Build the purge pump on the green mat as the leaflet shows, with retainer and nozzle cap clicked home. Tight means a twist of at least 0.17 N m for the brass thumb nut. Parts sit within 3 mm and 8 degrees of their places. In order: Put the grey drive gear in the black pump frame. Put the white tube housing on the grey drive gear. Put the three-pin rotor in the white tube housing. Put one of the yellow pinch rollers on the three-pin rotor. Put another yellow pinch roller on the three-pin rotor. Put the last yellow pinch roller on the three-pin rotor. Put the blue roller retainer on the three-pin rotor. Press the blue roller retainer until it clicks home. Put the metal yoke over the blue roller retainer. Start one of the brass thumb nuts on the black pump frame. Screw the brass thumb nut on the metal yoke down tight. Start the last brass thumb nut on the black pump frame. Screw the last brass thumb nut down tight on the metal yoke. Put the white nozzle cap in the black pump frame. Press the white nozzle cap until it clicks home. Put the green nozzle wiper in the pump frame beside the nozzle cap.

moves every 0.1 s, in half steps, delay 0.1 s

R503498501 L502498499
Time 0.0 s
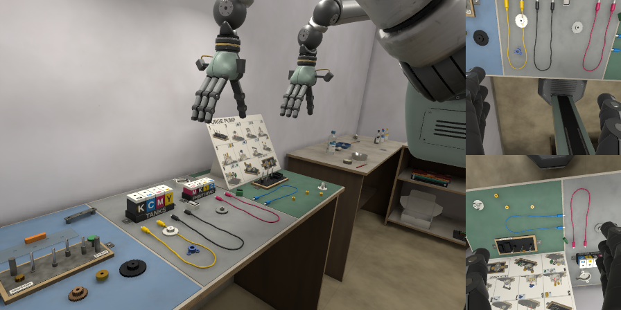C515 R563523487501600499433500426126t500425645i523574647m500574647r477574647e634431507 L500522426501600500567500574126t500576645i523426647m500426647r477426647e513434354

R502492499 L502492499
R502480499e497484499 L504480499e499482506
R503466498e496468501 L504466499e499466506
R504462499e496462501 L504460499e497460507
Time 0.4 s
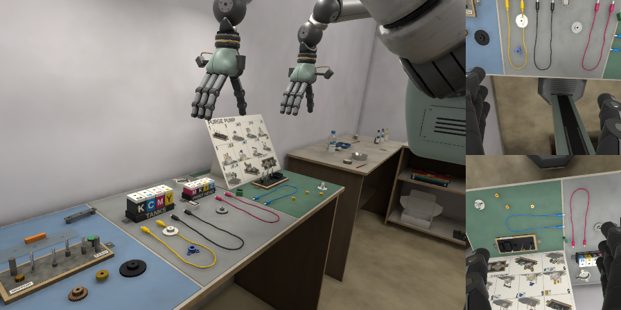C515 R563520487501600499433500426126t500425645i523574647m500574647r477574647e634429506 L500519426501600500567500574126t500576645i523426647m500426647r477426647e513432354

R504470499e496470501 L503470498e497470507
L502486499
hold
L503498501
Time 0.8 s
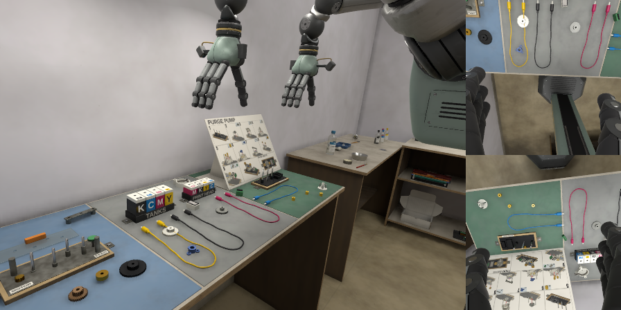C515 R563515487501600499433500426126t500425645i523574647m500574647r477574647e634423507 L500514425501600500567500574126t500576645i523426647m500426647r477426647e513425354

R502496499
hold
hold
Li500496498r500496498
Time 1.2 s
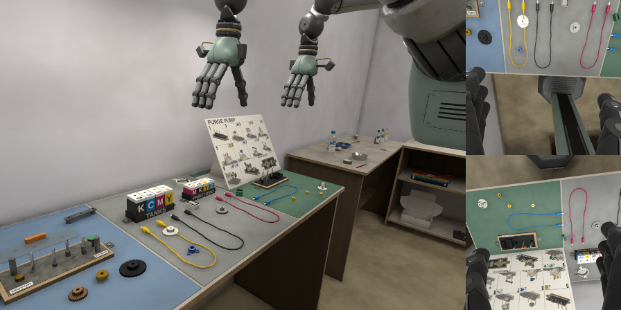C515 R563515487501600499433500426126t500425645i523574647m500574647r477574647e634423507 L500514426501600499567500574126t500576645i523426647m500426647r477426647e513426354

Li500487494r500487494
Li500481490r500481490
Li500477486r500477486
Li500483488r500483488
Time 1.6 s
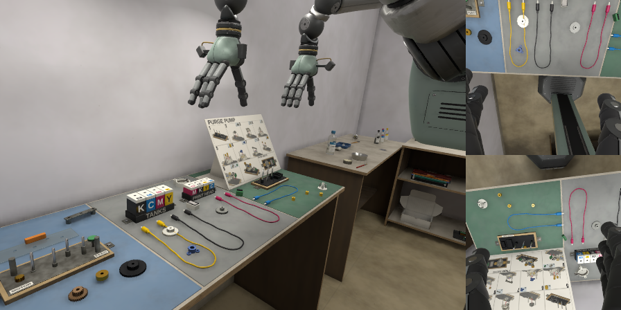C515 R563515487501600499433500426126t500425645i523574647m500574647r477574647e634423507 L500514426501600500567500574126t500576645i523411639m500426647r477411639e513426354

Li500490492r500490492
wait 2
Li500498498r500498498
Ri500504498r500504498
Ri500513494r500513494
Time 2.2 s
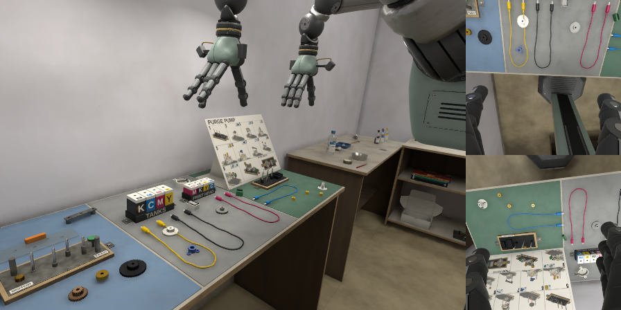C515 R563515487501600499433500426126t500425645i523574647m500574647r477574647e634423507 L500514426501600500567500574126t500576645i523399631m500426647r477399631e513426354

Ri500518490r500518490
Ri500523485r500523485
Ri500516489r500516489
Ri500511492r500511492
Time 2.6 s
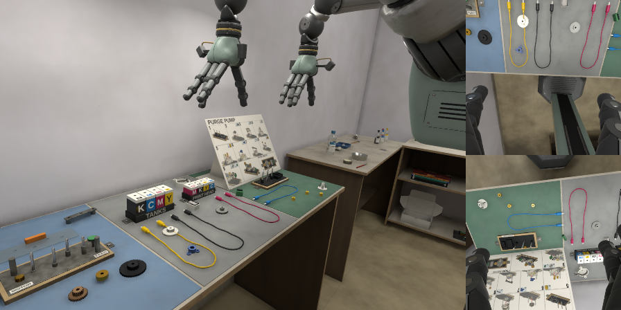C515 R563515487501600499433500426126t500425645i523591637m500574647r477591637e634423507 L500514426501600500567500574126t500576645i523399631m500426647r477399631e513426354

hold
hold
R518498512t500501500m500499500 L502504499t500499500i500498498m500502500r500498498
R535498529t500505500m500495500 L502512499t500495500m500505500
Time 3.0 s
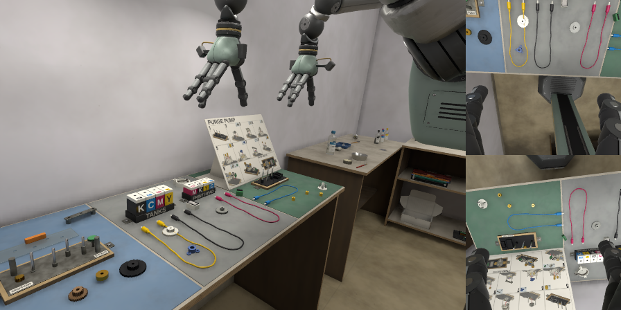C515 R563515487501600499433500426126t500424645i523602629m500574647r477602629e634423507 L500514426501600500567500574126t500576645i523399631m500426647r477399631e513426354

R556500549t500508500m500492500 L504520499t500492500m500508500
R573500567t500510500m500490500 L506524501t500490500m500509500
R585498578501500502500t500510500m500490500e587508528 L504532502t500490500m500510500
R589498580t500509500m500490500e591510523 L503538501t500491500m500510500
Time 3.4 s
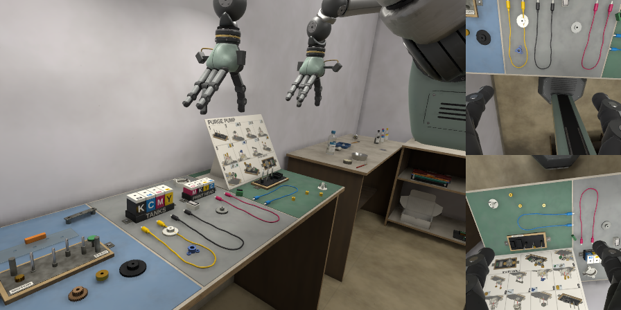C515 R573515497501600499433500426115t500432645i523602629m500565647r477602629e646424512 L500518425501600499567500574115t500568645i523400632m500435647r477400632e512428354

R583498574t500507499m500490499e580516518 L503544501t500493500m500511500
R573500564t500506499m500489499e570518513 L502552499500498500500t500494500m500511500
R553500546t500506500m500489500 L500556500t500494499m500511500
R533498531t500507500m500489500 L501558502501496502500t500493499m500511500e475546513
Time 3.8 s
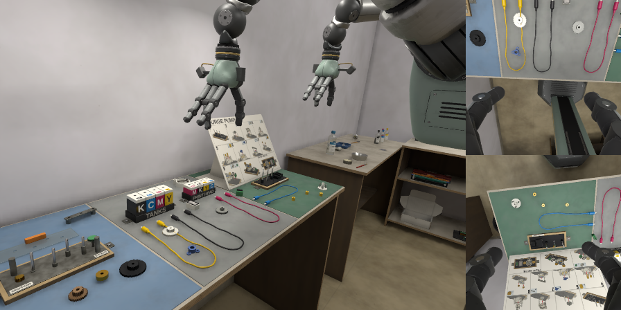C515 R593515515500600499433499426090t500442645i523602629m500550646r477602629e668428517 L500530426501600499567500575091t500558646i523400632m500449647r477400632e508433357

R515496514t500508500m500489500 L501556504501496502500t500492499m500511500e475548513
R504498502t500509500m500489500 L501556504500496500500t500492500m500512500e481538518
Rt500509500m500489500 L503554508502494499500t500491500m500512500e484534519
Rt500509500m500488500 L504556509500492500500t500491500m500512500e479546519
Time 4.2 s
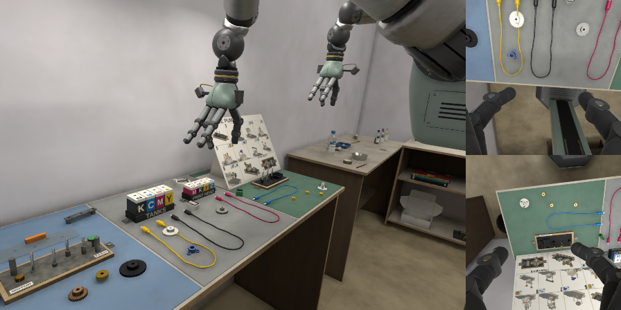C515 R595515518500600500433500426072t500449645i523602629m500539646r477602629e670429517 L500541427501600499565500576072t500551645i523400632m500461647r477400632e504440359

Rt500509500m500488500 L504554512501490502500t500491500m500512500e483546524
Rt500509500m500488500 L505554514501488502500t500491500m500512500
Rt500509500m500489500 L505552518500486500500t500491500m500506500
Rt500510500m500495500 L506550523500484500500t500489500m500506500
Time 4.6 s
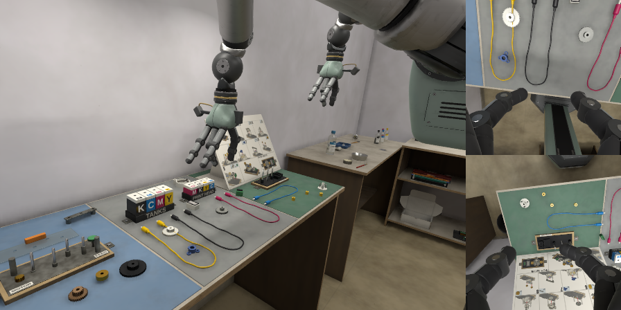C515 R595515518500600500433500426049t500459645i523602629m500525647r477602629e669429517 L501554430500600499559500581048t500541645i523400632m500475647r477400632e500449364

Rt500511500m500496500 L505546528501480502500t500488500
Rt500512499 L507542534503476501500t500488500
Rt500513499 L507538539501472502500
Rt500505499m500493498 L509530545500468500500t500491497i500499499m500514494r500499499
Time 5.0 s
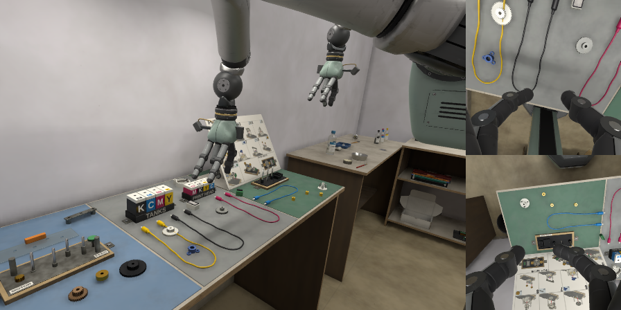C515 R595515518500600500433500426029t500472645i523602629m500518647r477602629e669429517 L502565438501600500543500590029t500527645i523400632m500481647r477400632e500458375

Rt500514495i500496504m500476490r500496504 L511522551502466499500t500498500i500497497m500500499r500497497
Rt500502500i500501500m500501500r500501500 L509516552501464502500t500497500m500497501
Rt500501500i500501499m500504501r500501499 L509514552501462502500t500492498i500498498m500507498r500498498
Rt500499502m500513505 L510514554501462502500t500482493i500501501m500525488r500501501
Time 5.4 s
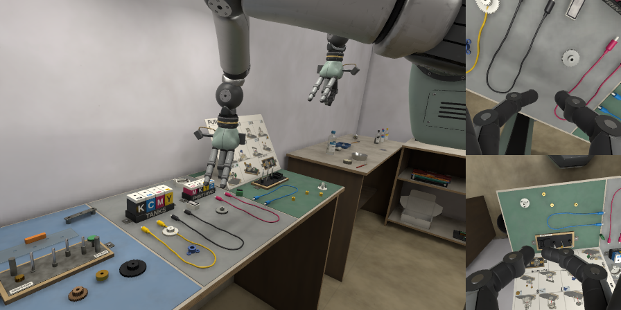C515 R595515518500600500433500426006t500481643i523601631m500505642r477601631e669429517 L503570447500600499522501598021t500523645i523400632m500484645r477400632e501462383

L508518550501464502500t500500501i500497497m500496501r500497497
Ri500503498r500503498 L507524546501468502500
L507534534502474499500t500507503
Ri500502498r500502498 L506540523502482499500
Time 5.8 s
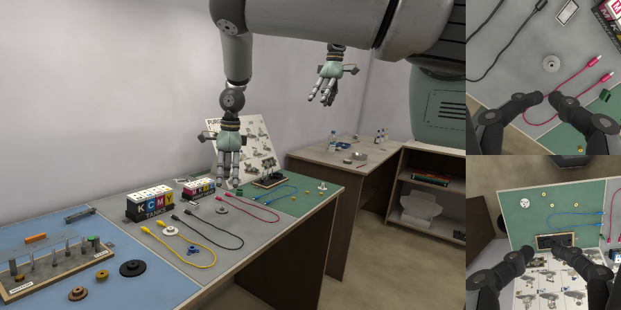C515 R595515518500600500433500426019t500480645i523601631m500517647r477601631e669429517 L505575459500600499494501600011t500517644i523401633m500488645r477401633e504468394

L501540509
L500536500501498502500
L501530497
L502522499
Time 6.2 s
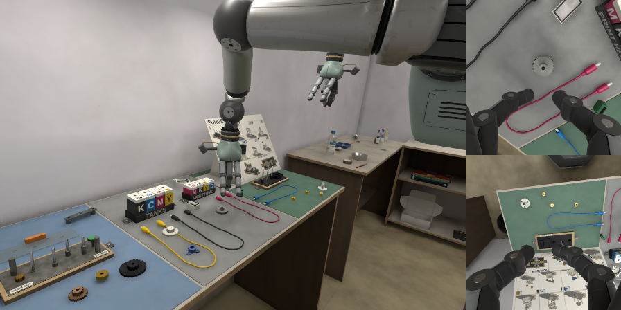C515 R595515518500600500433500426020t500480645i523603629m500518647r477603629e669429517 L505584462500600499486501599021t500520645i523401633m500481646r477401633e506474398

L502516499
L501512497
hold
hold
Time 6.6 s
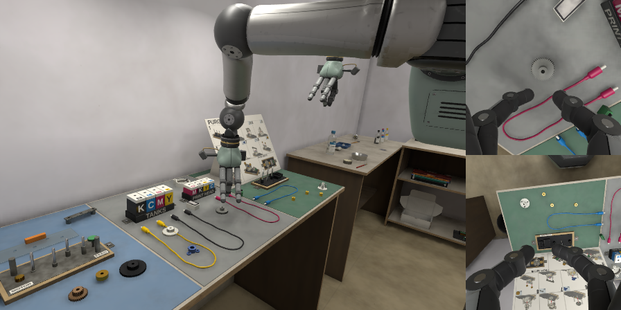C515 R595515518500600500433500426020t500480645i523603629m500518647r477603629e669429517 L505588462500600500486500599021t500520645i523401633m500481646r477401633e506477399

hold
hold
R502498496
R501496494 L502496496e503494505
R501496494
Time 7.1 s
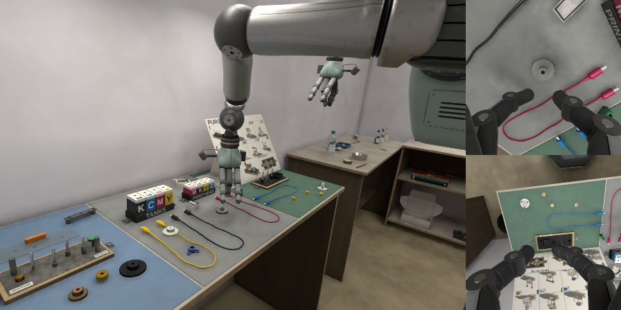C515 R596515518500600500433500426020t500480645i523603629m500518647r477603629e669429517 L505588462500600500486500599021t500520645i523401633m500481646r477401633e506477399

hold
hold
hold
L497512495
L494526495
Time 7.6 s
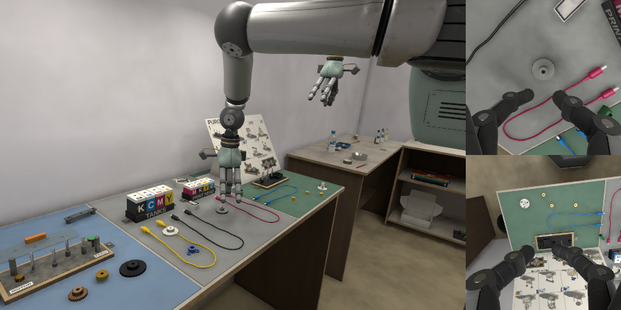C515 R596515518500600500433500426020t500480645i523603629m500518647r477603629e669429516 L505588462500600500486500599021t500520645i523401633m500481646r477401633e506477399

L492534496
L492538498
L493536497
L495532496
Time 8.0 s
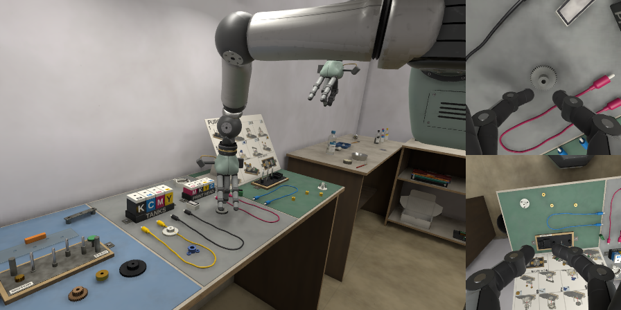C515 R596515518500600500433500426020t500480645i523603629m500518647r477603629e669429516 L504595462500600500486500599021t500520645i523401633m500481646r477401633e507481400

L499528496
L501522497
hold
L501502497
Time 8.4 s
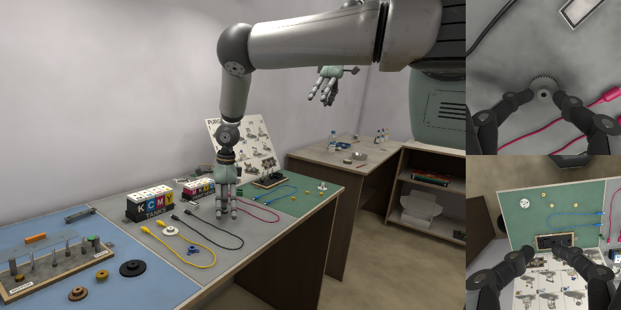C515 R596515518500600500433500426020t500480645i523603629m500518647r477603629e670429516 L503602462500600500486500599021t500520645i523401633m500481646r477401633e508485401

hold
hold
L500498500t500499500m500501500
Lt500496500m500504500
hold
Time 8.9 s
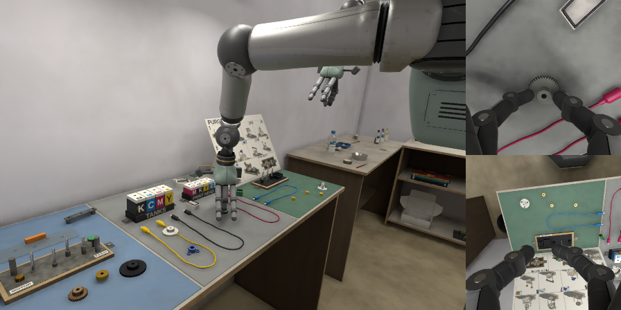C515 R596515518500600500433500426020t500480645i523603629m500518647r477603629e669429516 L503602462500600500486500599021t500520645i523401633m500482646r477401633e508486402

Lt500496500m500504500
Lt500501500m500504500
Lt500499500m500501500
Lt500496499i500497498m500505498r500497498
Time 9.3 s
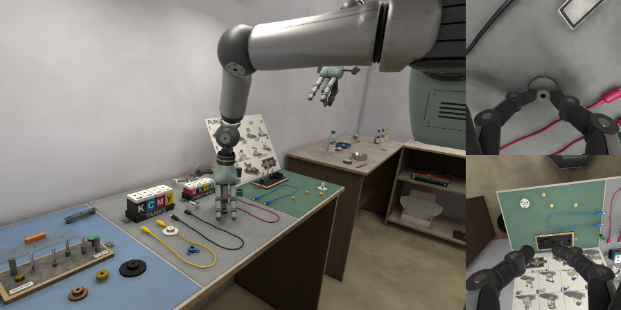C515 R596515518500600500433500426020t500480645i523603629m500518647r477603629e669429516 L503602462500600500486500599015t500517645i523401633m500485646r477401633e508486402

Lt500493498i500501500m500507497r500501500
L499496498t500492498i500503502m500509497r500503502
L501482497t500493497i500506505m500510496r500506505
L501462497i500506505r500506505
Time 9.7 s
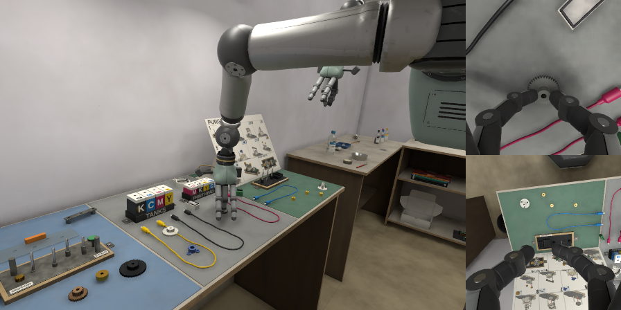C515 R596515518500600500433500426020t500480645i523603629m500518647r477603629e669429516 L503602462500600500486500599012t500516645i523403633m500486646r477403633e508486402

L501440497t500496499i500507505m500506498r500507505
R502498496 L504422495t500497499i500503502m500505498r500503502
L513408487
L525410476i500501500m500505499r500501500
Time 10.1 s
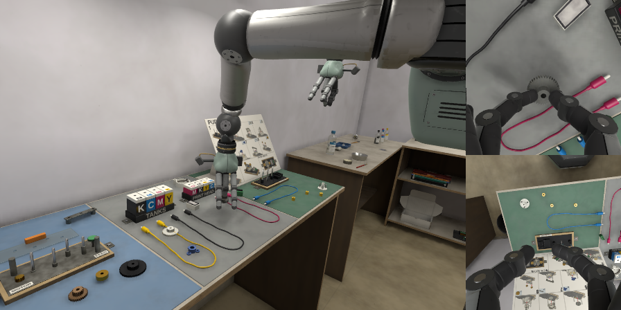C515 R596515518500600500433500426020t500480645i523603629m500518647r477603629e670429516 L503590462500600500486500599012t500516645i523409639m500486646r477409639e506478399

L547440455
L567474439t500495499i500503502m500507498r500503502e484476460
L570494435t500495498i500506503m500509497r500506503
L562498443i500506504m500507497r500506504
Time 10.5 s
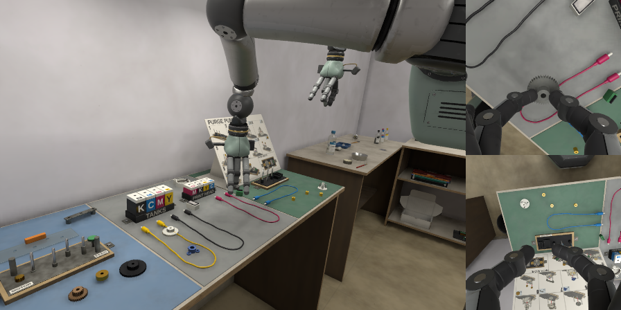C515 R596515518500600500433500426020t500480645i523603629m500518647r477603629e670429517 L513576453499600500486500599012t500516645i523411639m500486646r477411639e502469390

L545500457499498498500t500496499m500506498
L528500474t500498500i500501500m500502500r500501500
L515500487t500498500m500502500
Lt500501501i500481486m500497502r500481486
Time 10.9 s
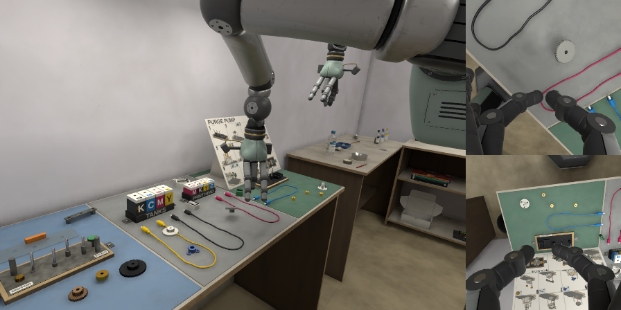C515 R596515518500600500433500426020t500480645i523603629m500518647r477603629e669429517 L523576444499600500485500599002t500512644i523416643m500492644r477416643e500468384

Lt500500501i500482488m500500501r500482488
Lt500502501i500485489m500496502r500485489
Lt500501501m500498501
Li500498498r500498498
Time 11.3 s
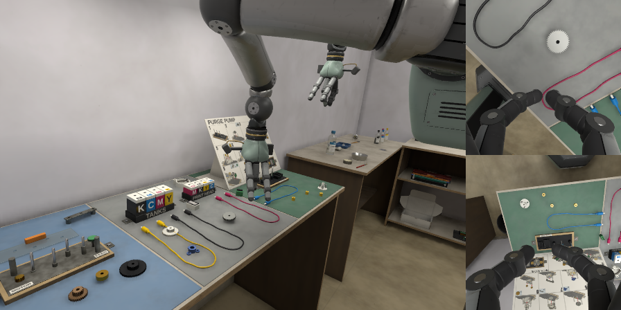C515 R596515518500600500433500426020t500480645i523603629m500518647r477603629e669429517 L523576444500600500485500599004t500512644i523399630m500490646r477399630e500468384

hold
L499500498t500502500m500497500
L494504499t500506500m500493500
L488508501500498500500t500509500m500490500
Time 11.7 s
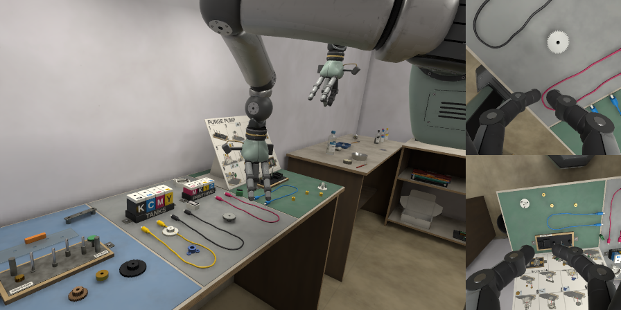C515 R596515518500600500433500426020t500480645i523603629m500518647r477603629e669429517 L523576444500600500485500599008t500514645i523398629m500488646r477398629e500469384

L483514504500496500500t500511500m500489500
L479518505500496500500t500512500m500489500
L473522506501494502500t500512500m500488500
L468526507501494502500t500513500m500488500
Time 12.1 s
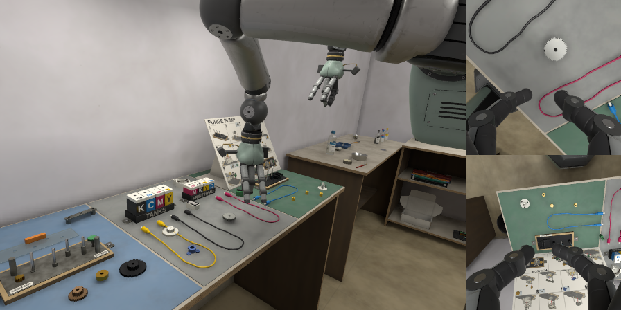C515 R596515518500600500433500426020t500480645i523603629m500518647r477603629e669429517 L520579445500600500483500599029t500524645i523398629m500477646r477398629e500471385

L464532508500494500500m500491500
L466534507502494499500
L475536505
L482534502501498502500
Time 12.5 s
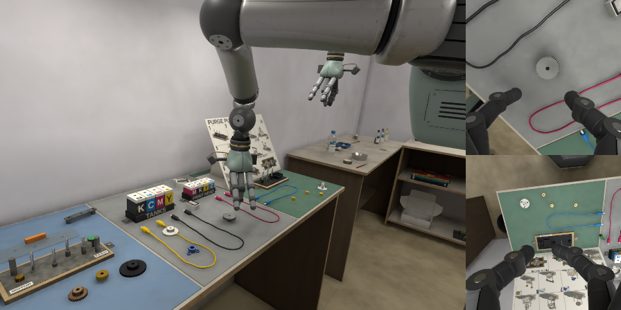C515 R596515518500600500433500426020t500480645i523603629m500518647r477603629e670429517 L511588447500600500478500598052t500535645i523398629m500466646r477398629e500476386

L491528501
L496522501500498500500
L499516498
L501510497
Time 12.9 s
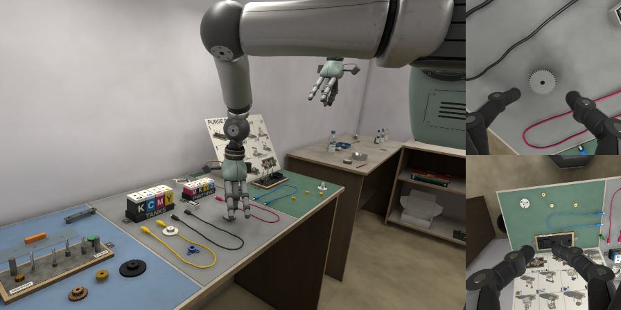C515 R596515518500600500433500426020t500480645i523603629m500518647r477603629e670429517 L509593448500600500477500597053t500536645i523398629m500465646r477398629e501479387

L502504499
hold
hold
L502514496
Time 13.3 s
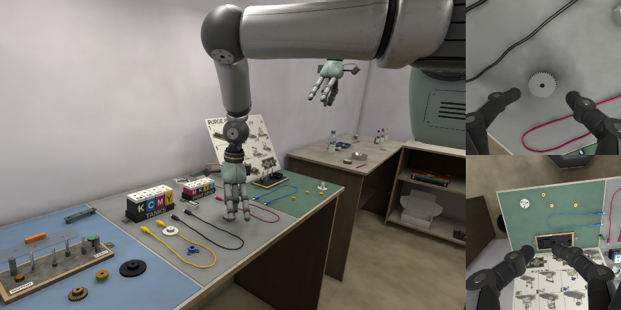C515 R596515518500600500433500426020t500480645i523603629m500518647r477603629e670429517 L509595448500600500477500597053t500536645i523398629m500465646r477398629e501480388

L501528494
L501532494
L501526497
L502514499
